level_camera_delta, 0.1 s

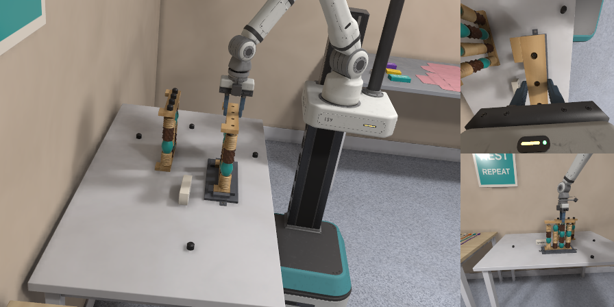R 90 658 1581, -1 100 1, 100 1 -1, 40. Base. Camera 916, 6 46 89, 99 -12 0

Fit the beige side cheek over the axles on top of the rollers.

R500511500500500500462
